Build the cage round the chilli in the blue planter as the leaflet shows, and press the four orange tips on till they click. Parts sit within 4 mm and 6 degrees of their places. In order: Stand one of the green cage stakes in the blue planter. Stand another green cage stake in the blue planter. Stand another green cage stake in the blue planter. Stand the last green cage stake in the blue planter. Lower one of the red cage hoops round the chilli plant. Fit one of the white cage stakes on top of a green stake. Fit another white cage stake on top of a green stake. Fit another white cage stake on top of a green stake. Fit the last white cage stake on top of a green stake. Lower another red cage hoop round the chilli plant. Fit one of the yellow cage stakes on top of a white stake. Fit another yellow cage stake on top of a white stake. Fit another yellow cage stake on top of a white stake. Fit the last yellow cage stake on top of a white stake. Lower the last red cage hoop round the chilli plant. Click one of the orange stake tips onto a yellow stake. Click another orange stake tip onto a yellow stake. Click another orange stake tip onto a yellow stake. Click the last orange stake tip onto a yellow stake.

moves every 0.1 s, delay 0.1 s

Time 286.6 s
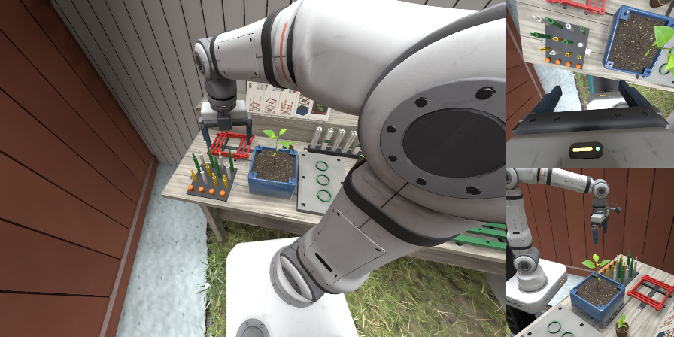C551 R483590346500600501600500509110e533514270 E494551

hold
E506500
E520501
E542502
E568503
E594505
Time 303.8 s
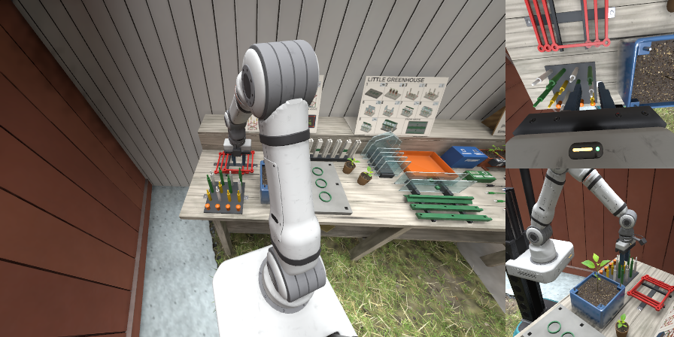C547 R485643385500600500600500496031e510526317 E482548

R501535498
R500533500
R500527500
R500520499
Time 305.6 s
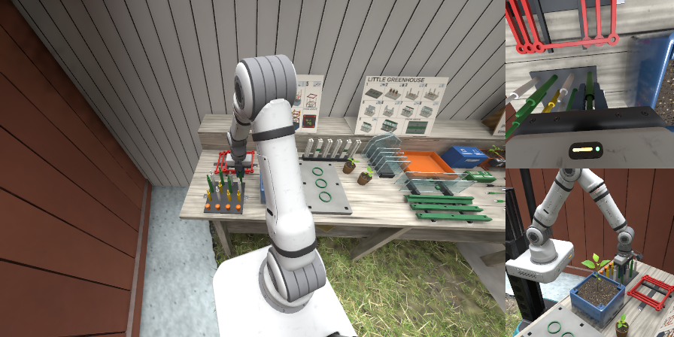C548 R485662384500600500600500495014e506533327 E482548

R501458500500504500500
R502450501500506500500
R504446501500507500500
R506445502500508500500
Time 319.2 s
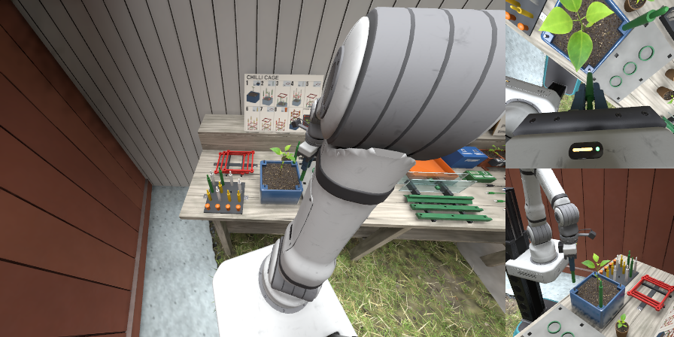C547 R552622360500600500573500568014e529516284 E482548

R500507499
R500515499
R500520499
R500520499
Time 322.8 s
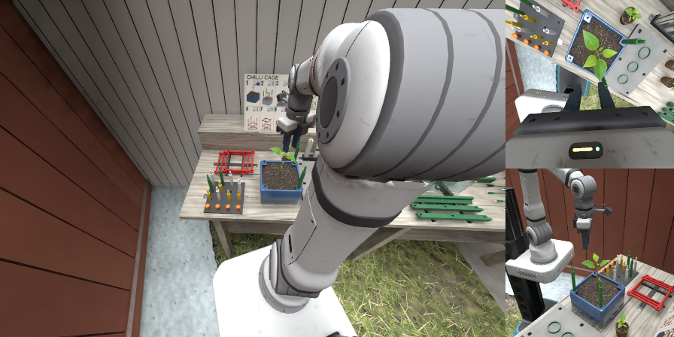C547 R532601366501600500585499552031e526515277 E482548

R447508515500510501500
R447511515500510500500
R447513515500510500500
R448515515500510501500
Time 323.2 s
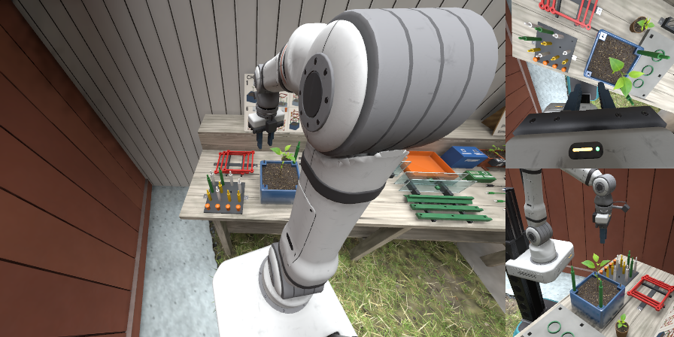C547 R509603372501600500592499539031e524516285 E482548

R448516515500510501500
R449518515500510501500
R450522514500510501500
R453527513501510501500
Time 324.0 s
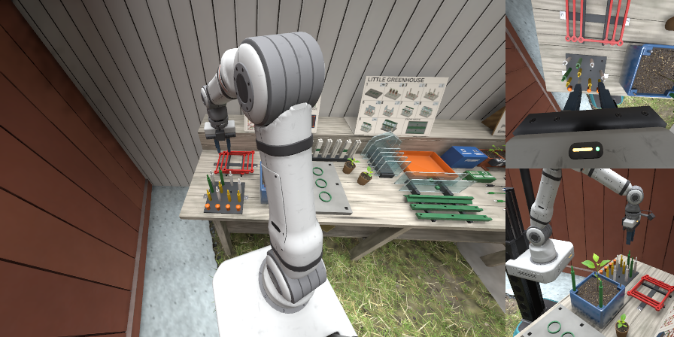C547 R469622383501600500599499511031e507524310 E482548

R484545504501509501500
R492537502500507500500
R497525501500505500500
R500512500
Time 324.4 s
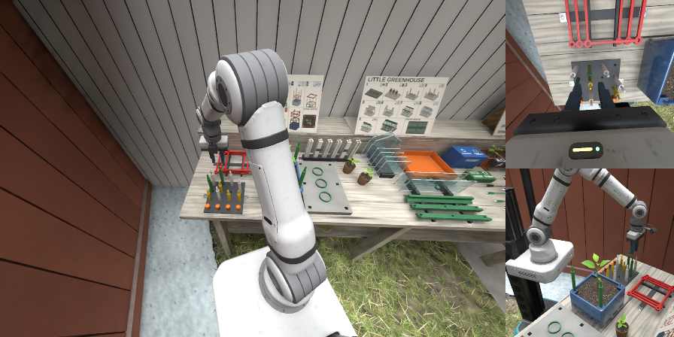C548 R461640386501600500600499498031e500530319 E482548

R500504499
hold
hold
R501507499
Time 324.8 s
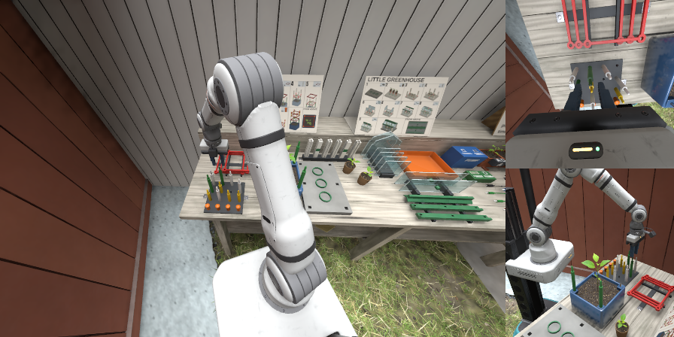C547 R461643386500600500600500496031e499531321 E482548

R501514498
R501523498
R500528498
R500530499
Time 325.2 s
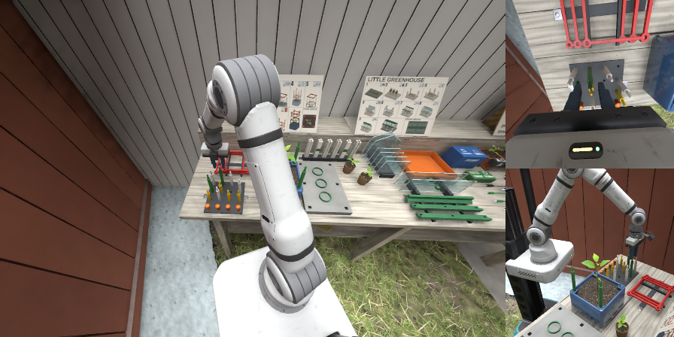C547 R461649385500600500600500496031e497533323 E482548

R500529499
R501523500
R501516500
R500508500
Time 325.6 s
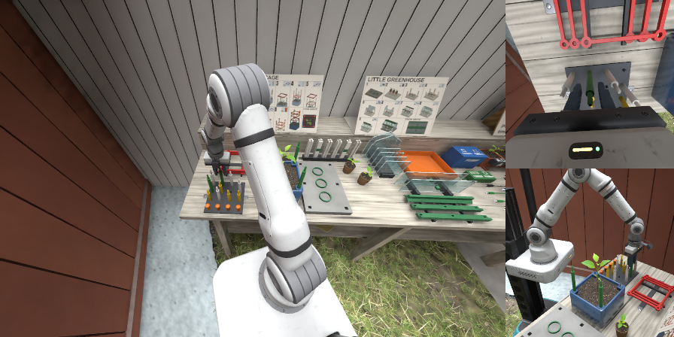C548 R461661385500600500600500496031e494537328 E482548

hold
hold
R500499500500500500469
hold
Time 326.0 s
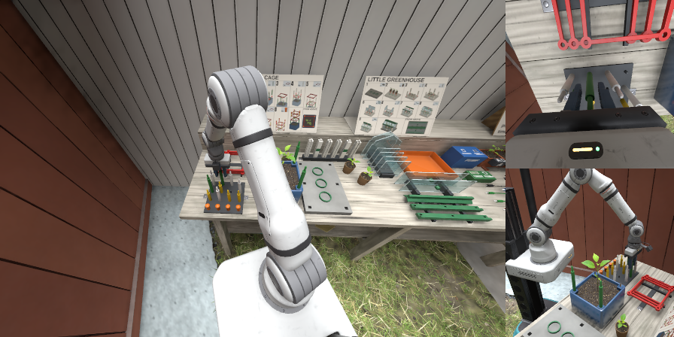C547 R461663385500600500600500496031e494538329 E482548

hold
hold
hold
hold
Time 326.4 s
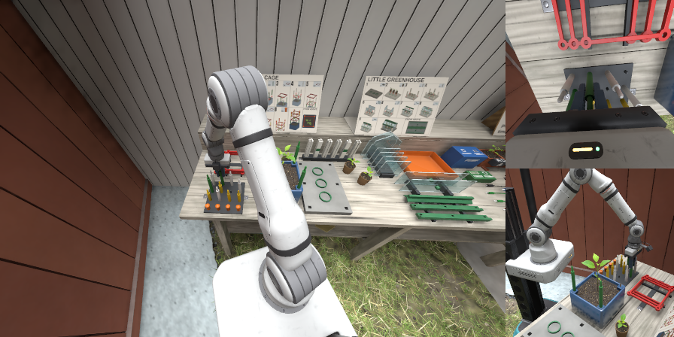C547 R461663385500600500600500496014e494538329 E482548

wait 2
R500492500
R500482500
R501469500500496500500
R502460500500492500500
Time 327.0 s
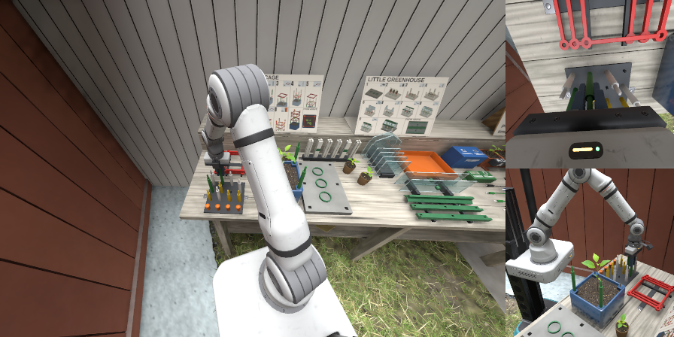C548 R461659385500600500600500496014e495536327 E482548

R505452501500489500500
R509448502500487500500
R515448504499486500500
R520450506499486500500
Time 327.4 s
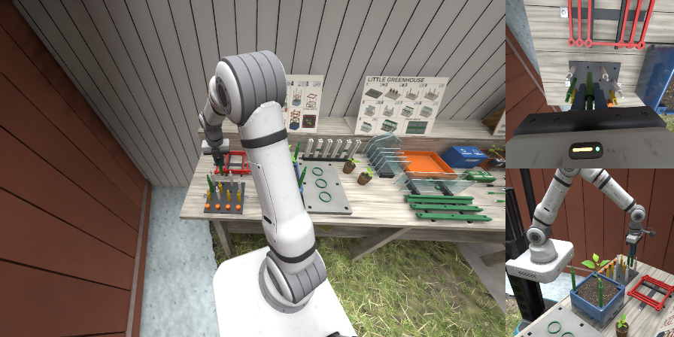C547 R463640385500600500599500511014e501529319 E482548

R528455507500486500500
R536461509500486500500
R543469510500486500500
R547476512500486500500
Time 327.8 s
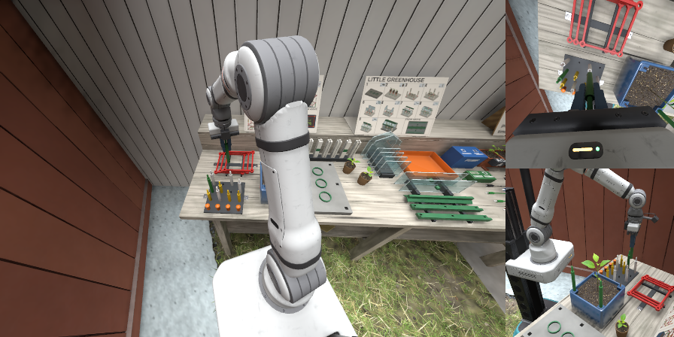C547 R475621388500600500595500531014e509524311 E482548

R550481512500486500500
R551486512500486499500
R552493513500486499500
R551500513500486499500
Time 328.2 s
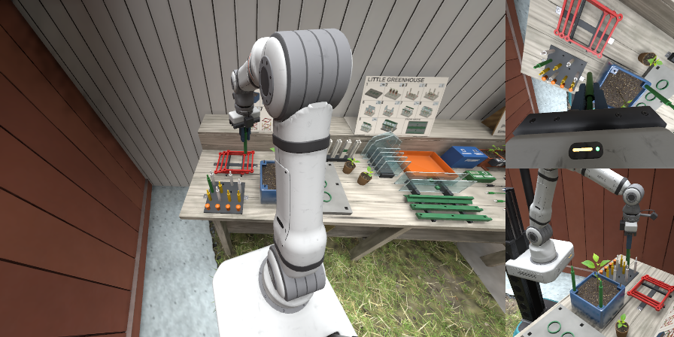C547 R496612393499600500586501550014e517522309 E482548

R542512510500487500500
R531522507500489500500
R517523504500492499500
R507519502500495499500
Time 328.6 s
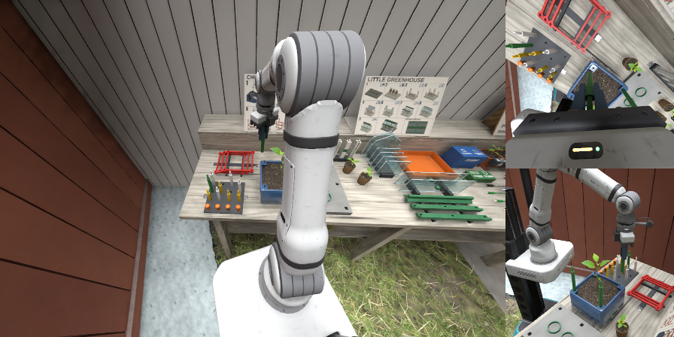C547 R514616397499600500575501566014e522523312 E482548

R501510500
hold
hold
R499507500
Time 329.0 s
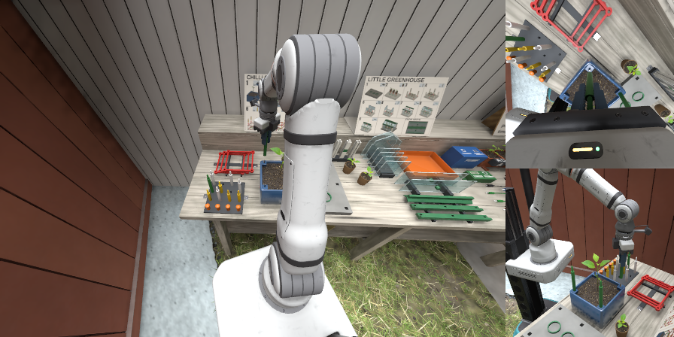C547 R516621398500600500572500569014e522524314 E482548

R499515500
R500521500
R500521499
R500517499
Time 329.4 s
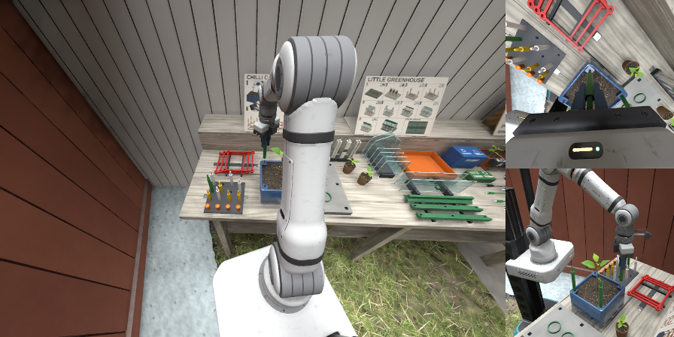C547 R515627398500600499572500569014e522525317 E482548

R500514499
R500511500
R500510500
hold
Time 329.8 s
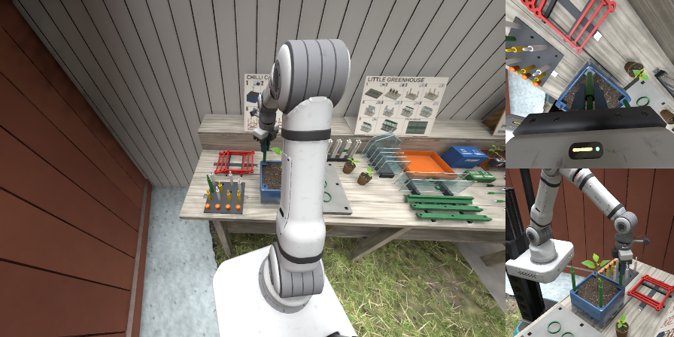C547 R515633398500600500572500569014e522526319 E482548

hold
R500501500500500500517
hold
hold
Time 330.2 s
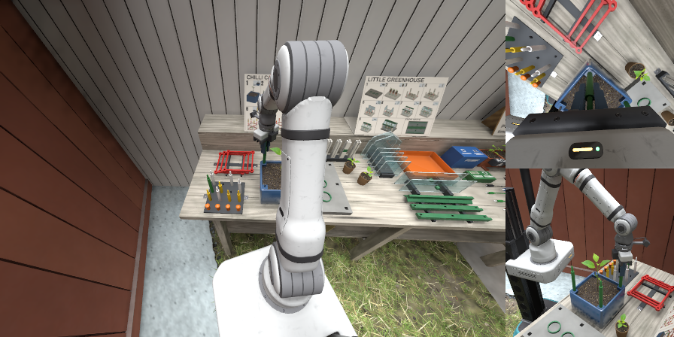C547 R515634398500600500572500569014e522526320 E482548

hold
hold
hold
R500499500
R500492500
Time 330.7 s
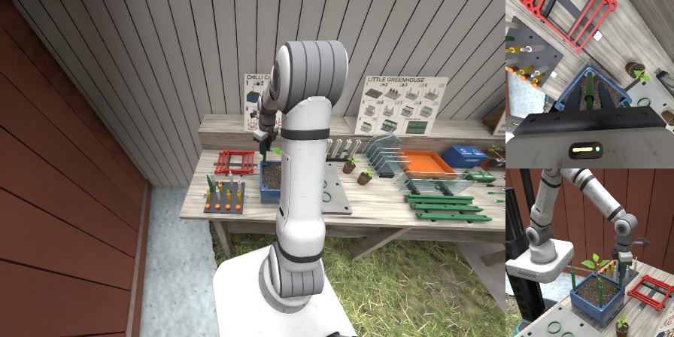C547 R515635398500600500572500569031e522527320 E482548

R500483500
R500473500
R500466500
R497464499500502500500
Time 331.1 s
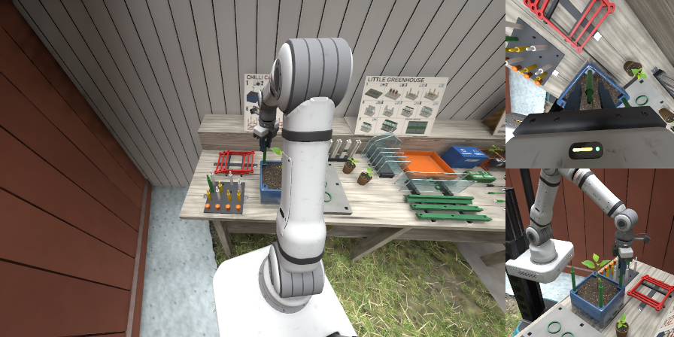C547 R515628398500600500572500569031e522525317 E482548

R491466497500505500500
R478475492500509500500
R464485487500512500500
R455497483500513500500
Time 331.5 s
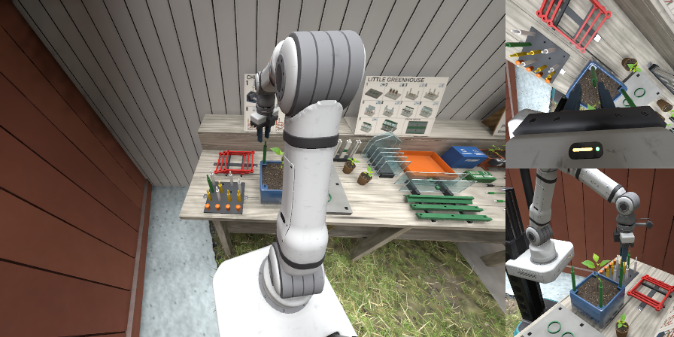C547 R511615396500600500577500564031e521522311 E482548

R451505482500514500500
R450510482499514500500
R450513482499515500500
R451515482500515500500
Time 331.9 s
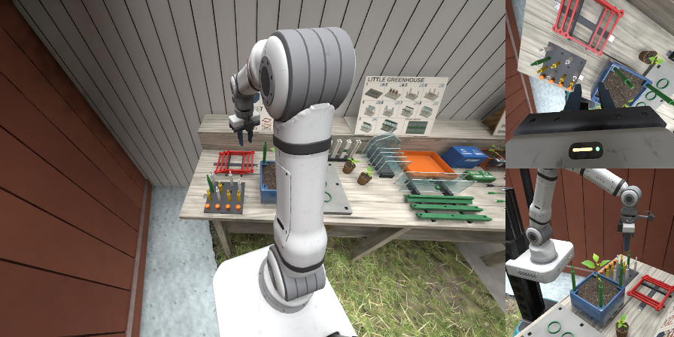C547 R491616389501600500588499547031e515521307 E482548

R451515482500514501500
R452517482500514501500
R453520482500515500500
R455525483500515500500
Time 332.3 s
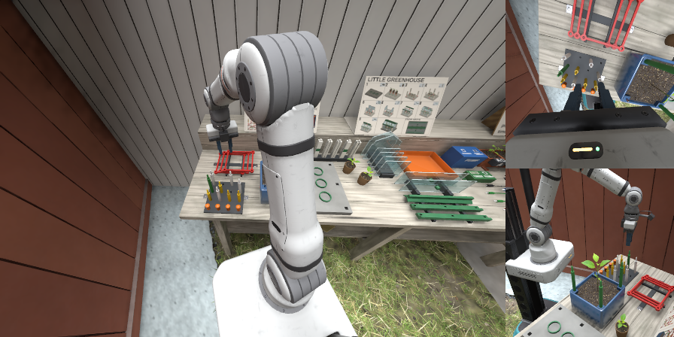C547 R470622382501600500596500527031e508523308 E482548

R458529485500514501500
R466533488500513501500
R475535491500512501500
R486529495500509500500
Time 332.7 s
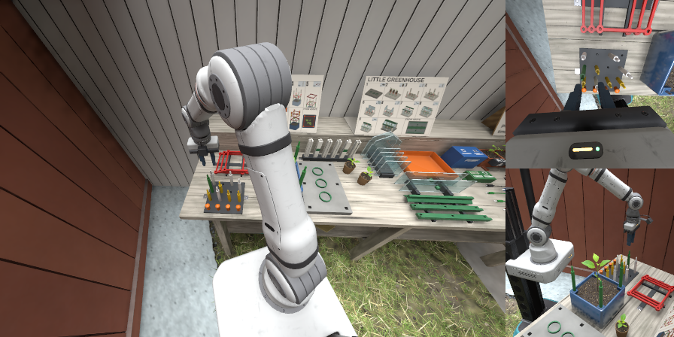C547 R452634375501600500600499506031e498527312 E482548

R495520498500506500500
R499509499
hold
hold
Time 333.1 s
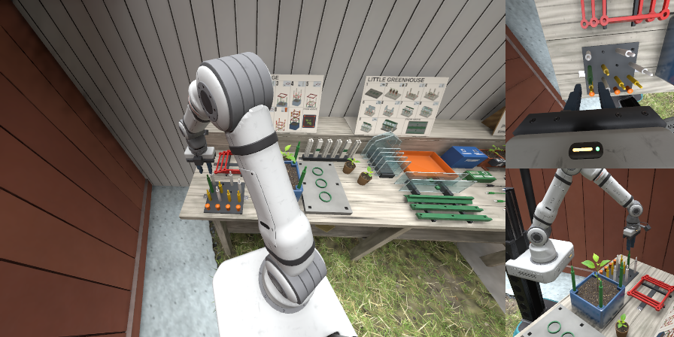C547 R448643374501600500600499496031e494530315 E482548

hold
R501507500
R501515499
R501523499
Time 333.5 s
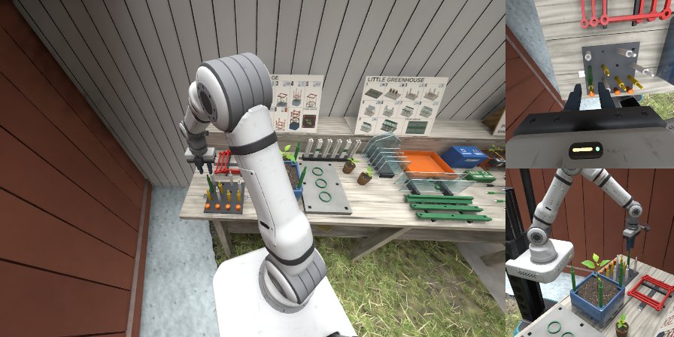C547 R449645374500600500600500496031e493530316 E482548

R500526499
R500529500
R500529500
R501523499
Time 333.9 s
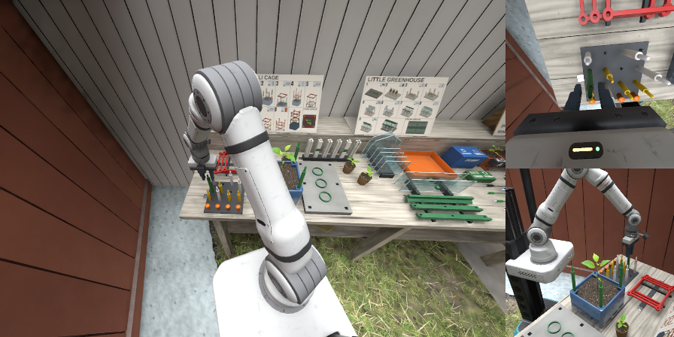C547 R449657374501600499600499496031e490534320 E482548

R501516499
R500508500
hold
hold
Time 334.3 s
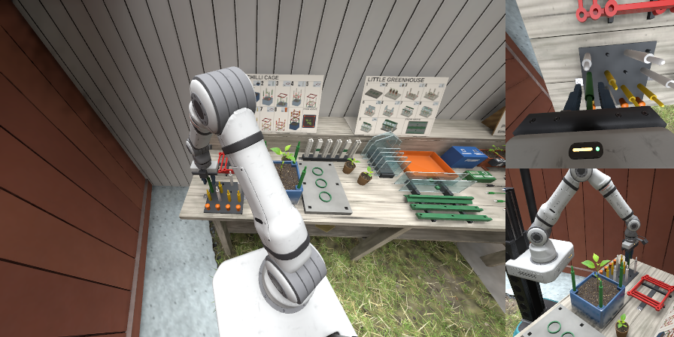C547 R449663373500600499600500496031e488537323 E482548

R500499500500501500469
hold
hold
hold
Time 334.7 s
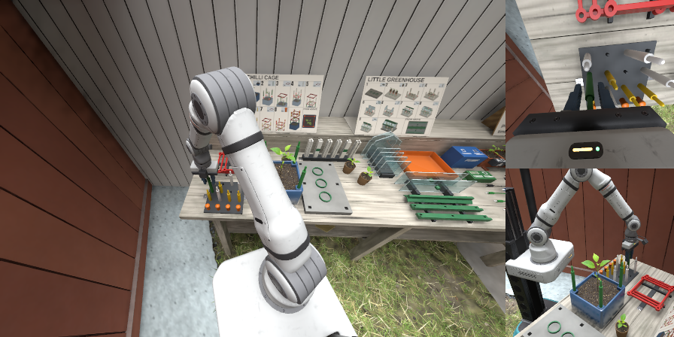C547 R449663374500600499600500496026e488537323 E482548

hold
hold
hold
hold
R500492500
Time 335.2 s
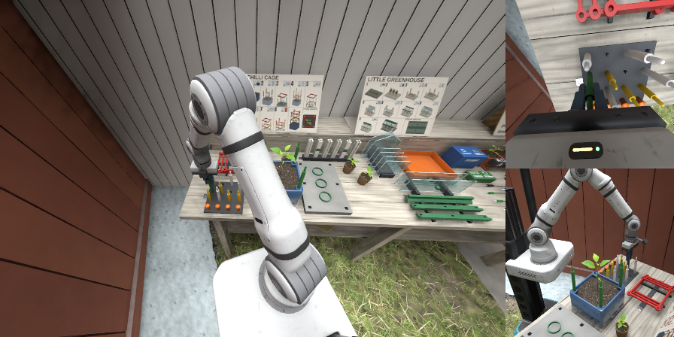C547 R449663374500600499600500496014e488537323 E482548

R500482500
R501468499500503500500
R503458499500507500500
R508451499500510500500
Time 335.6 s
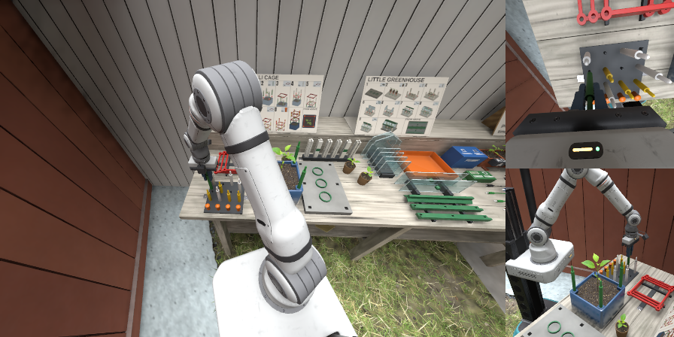C548 R449653373500600500600500493014e490534320 E482548

R515449498500512500500
R523451495500513500500
R531455493500513500500
R539462493500513499500
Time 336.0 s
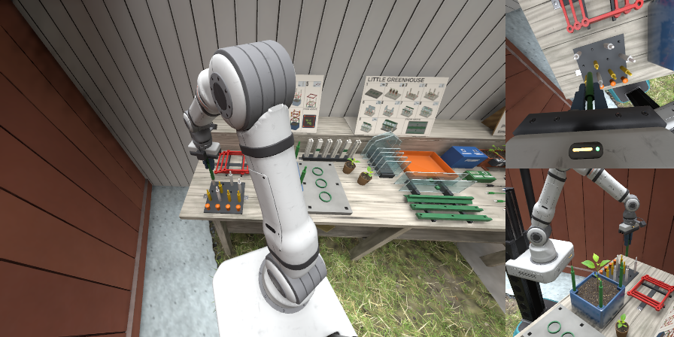C547 R457632372500600500597500475014e500525309 E482548

R545469492500514499500
R549477491499514499500
R552483490499513500500
R554487490500513500500
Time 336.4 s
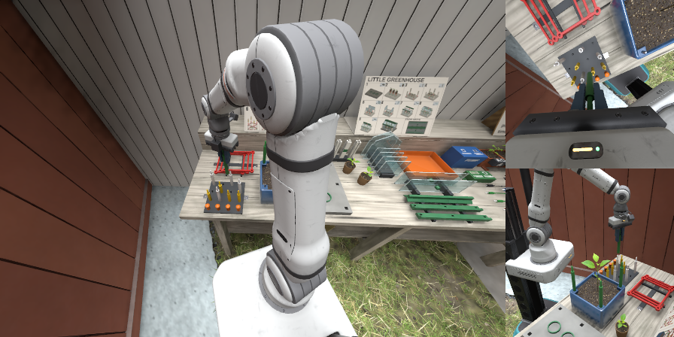C547 R476620368500600500590500456014e513519297 E482548

R554488490500513499500
R554491489500513499500
R554495490500513499500
R550503491500513499500
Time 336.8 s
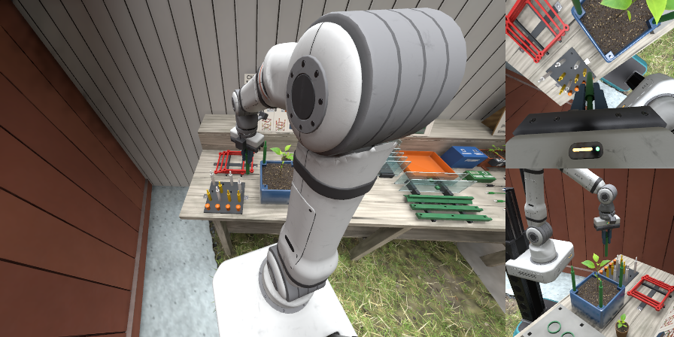C547 R499616364499600500580501440014e522516286 E482548

R543511492500511499500
R528516495500508499500
R514516498500505499500
R504510500
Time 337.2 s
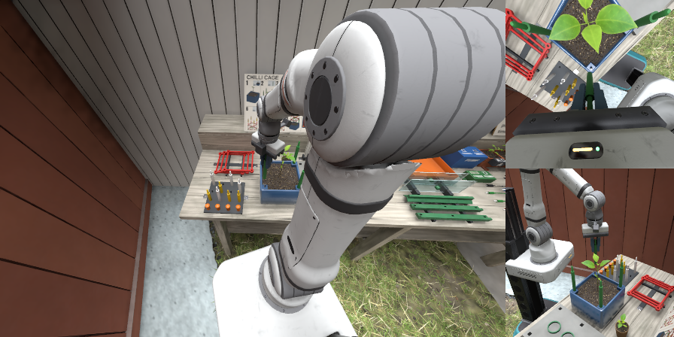C547 R514620361500600500570500429014e525515281 E482548

hold
R500500500
hold
R500502500
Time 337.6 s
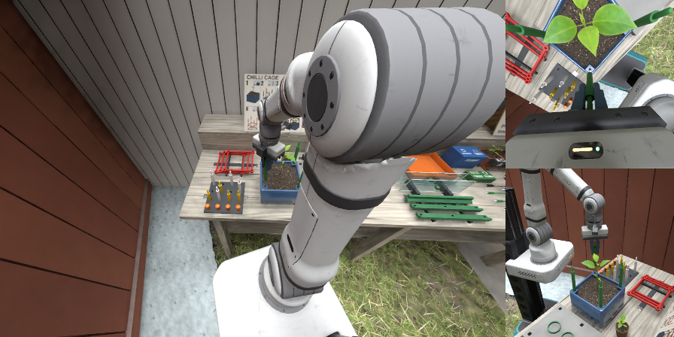C547 R514622361500600500570500428014e525515282 E482548

R500508499
R500514499
R500519499
R500520499
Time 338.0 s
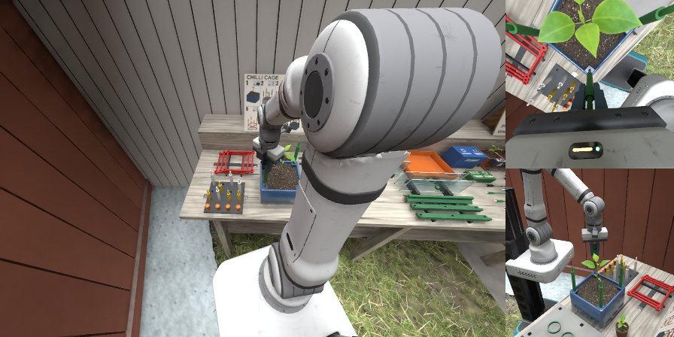C547 R514626361500600500570500428014e524516284 E482548

R501518499
R501514500
R500511500
R500509500
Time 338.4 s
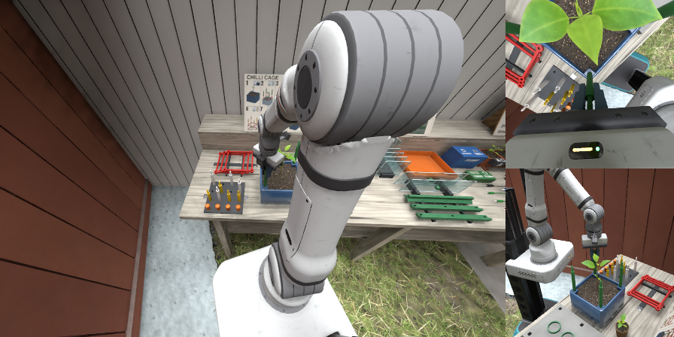C547 R515633361500600500570500428014e524516289 E482548

R500505499
R500502499
hold
hold
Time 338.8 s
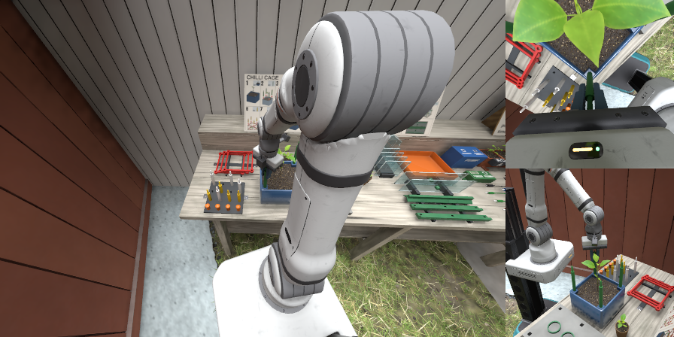C547 R514635361500600501570500428014e524516290 E482548

R500500500500500500500
hold
hold
hold
R500500500500500500517
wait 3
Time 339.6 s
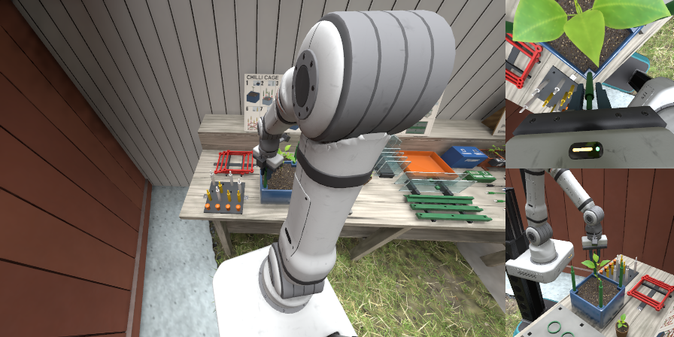C547 R514635360500600501570500428026e524516290 E482548

hold
hold
R500497500
R500490500499500500500
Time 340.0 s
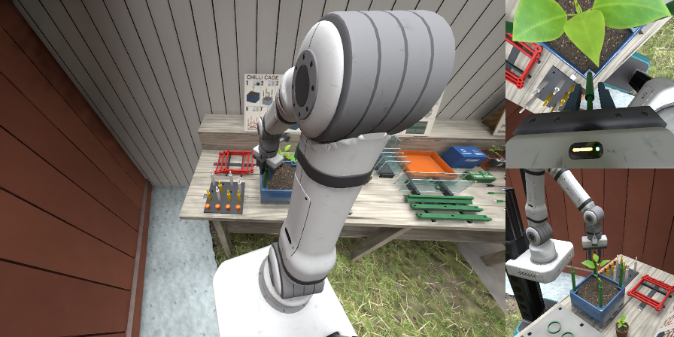C547 R514634360500600501570500428031e524516290 E482548

R500481500
R500471500
R500463501
R499458503500497500500
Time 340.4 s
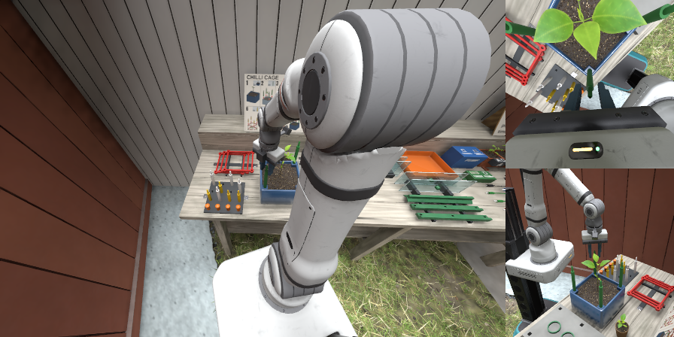C547 R514625360500600500570500428031e524516285 E482548

R498457510500494500486
R495459523500491500500
R492466536500490500500
R489479547499489500500
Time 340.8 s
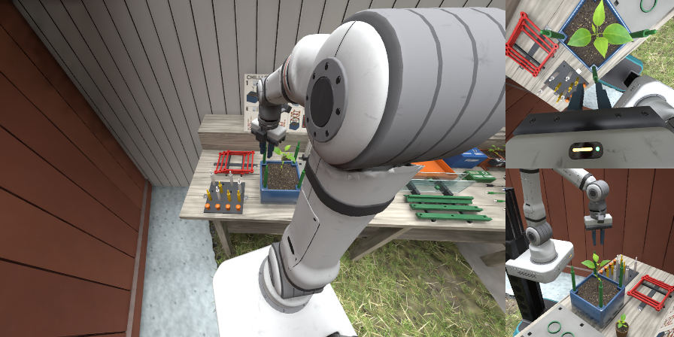C547 R513607367500600501576500435018e525515280 E482548

R488492553499489500500
R487502556500490500500
R487509555501490500500
R487514553501489500500
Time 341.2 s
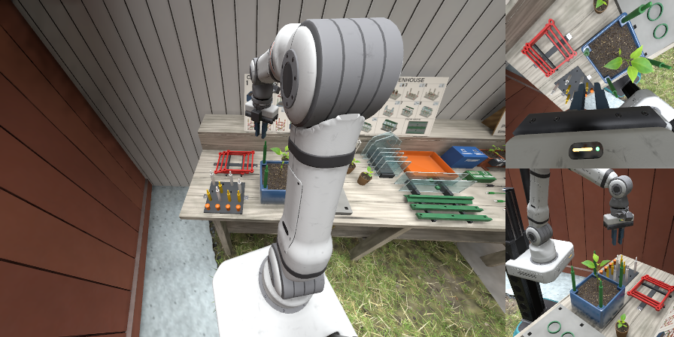C547 R508604389500600499585499448017e522518299 E482548

R488521551500489500500
R490531546500489501500
R492540539501490501500
R494547531501490500500
